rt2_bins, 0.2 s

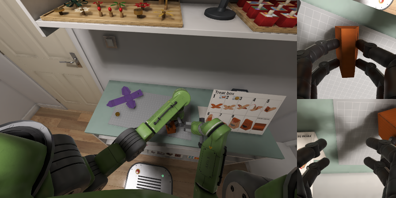R 388 -222 951, 41 0 -91, 0 100 0, 60, tips 18 -38 146, 18 38 147, -18 38 146, -18 -38 147. L 414 -105 914, -10 -2 -99, -28 96 1, 23, tips 18 21 146, 18 -18 146, -18 -18 145, -18 23 146. Base. Camera 104 9 1583, 58 9 -81, 15 -99 0

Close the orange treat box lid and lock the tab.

0 128 128 128 128 128 128 133 128 128 128 128 128 128 128 128 128 128 128 128 127 126 117 128 128 128 240 128 128 128 128 128 128 128 128 128 128 128 128 128 128 128
